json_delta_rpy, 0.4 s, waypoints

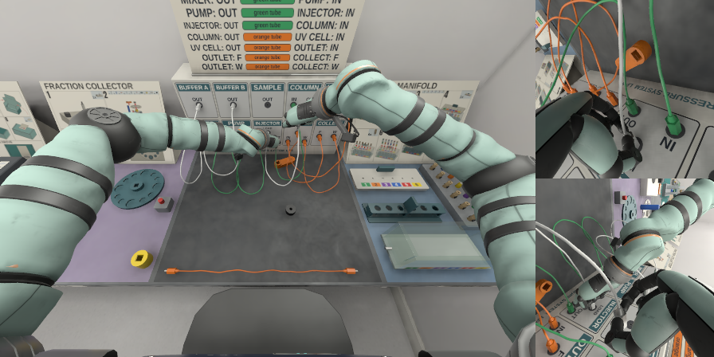R 553 -80 1098, 71 -8 -70, 0 99 -11, 4, tips 16 25 91, 18 46 92, 5 38 52. L 668 -1 965, 94 15 -31, 0 90 43, 1, tips 16 -29 87, 16 -48 89, 5 -38 53. Base. Head 0 46. Camera 122 -1 1391, 62 0 -78, 0 -100 0

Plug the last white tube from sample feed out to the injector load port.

{"right": {"position": {"x": 5.0, "y": 49.5, "z": -0.4}, "grip": 0.00, "thumb": {"thumb_x": -0.1, "thumb_y": 6.8, "thumb_z": -3.8}, "index": {"index_x": -0.6, "index_y": -7.6, "index_z": -4.6}, "middle": {"middle_x": 0.0, "middle_y": 0.0, "middle_z": -0.1}}, "left": {"position": {"x": -20.5, "y": -1.9, "z": 9.0}, "rotation": {"roll": -0.4, "pitch": 2.0, "yaw": 0.2}, "grip": 0.15, "thumb": {"thumb_x": -1.0, "thumb_y": 7.2, "thumb_z": 2.7}, "index": {"index_x": -2.0, "index_y": -8.4, "index_z": 1.7}, "middle": {"middle_x": 0.0, "middle_y": 1.0, "middle_z": 4.0}}, "base": {"forward": 0.2, "left": 0.0, "turn_left": 0.0}}
